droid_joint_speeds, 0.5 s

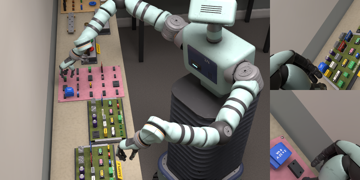R joints 101 92 -115 94 -122 41 -126, 556 -495 876, -1 1 -100, 92 -39 -1, 14, tips 13 21 104, 13 58 105, 5 37 63. L joints 81 41 -23 60 101 -102 11, 680 200 1024, 0 0 -100, -71 70 0, 10, tips 13 -28 105, 18 -51 105, 4 -51 106. Torso joints 194. Base. Camera 1195 930 2160, -45 -59 -67, -80 60 0

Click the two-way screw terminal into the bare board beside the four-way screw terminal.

[-0.19, -0.01, 0.00, -0.24, 0.10, -0.17, 0.05, 0.82, 0.000, 0.000, 0.000, 0.000, 0.000, 0.000, 0.000, 0.000, 0.000, 0.00, 0.00, 0.00, 0.00, 0.00, 0.00, 0.00, 0.88, 0.000, 0.000, 0.000, 0.000, 0.000, 0.000, 0.000, 0.000, 0.000, 0.000, 0.000, 0.000, 0.000]
